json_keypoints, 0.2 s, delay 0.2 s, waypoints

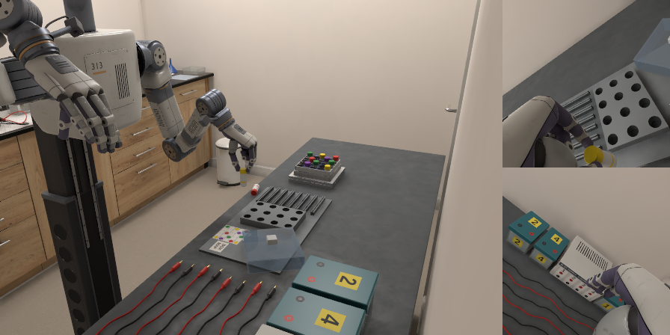R 444 -376 422, 0 0 -100, 100 0 0, 96, tips 15 -12 123, 21 106 124, 4 106 125, -13 107 122, -28 104 102. L 427 202 146, 0 -1 -100, -98 -18 0, 7, tips 15 -30 124, 16 -61 125, 6 -44 70, -10 -40 62, -21 -39 56. Base. Camera 985 -832 632, -42 82 -38, 89 45 -1
{"right": {"points": [444.1, -376.3, 542.1, 386.1, -376.2, 422.1, 502.1, -376.2, 422.1], "thumb": [15.0, -12.0, 123.1], "index": [21.1, 105.6, 124.2], "middle": [4.0, 106.3, 125.3], "ring": [-12.5, 106.7, 121.6], "little": [-28.1, 104.4, 102.2]}, "left": {"points": [426.9, 202.4, 266.5, 413.7, 199.2, 146.5, 440.6, 204.0, 146.5], "thumb": [15.4, -29.8, 124.0], "index": [15.8, -60.7, 125.0], "middle": [6.3, -43.5, 70.1], "ring": [-9.6, -40.5, 62.2], "little": [-21.0, -39.3, 56.2]}, "base": [0.0, 0.0, 0.000]}

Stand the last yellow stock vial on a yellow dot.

{"right": {"points": [444.2, -376.0, 542.3, 386.2, -375.9, 422.2, 502.2, -375.9, 422.3]}, "left": {"points": [452.5, 304.1, 276.5, 444.3, 300.5, 156.4, 462.6, 308.6, 156.6], "thumb": [16.4, -43.5, 120.3], "index": [17.9, -47.6, 121.2], "middle": [6.3, -43.5, 66.0], "ring": [-10.0, -41.5, 57.9], "little": [-20.8, -39.9, 52.9]}, "base": [0.0, 0.3, 0.000]}
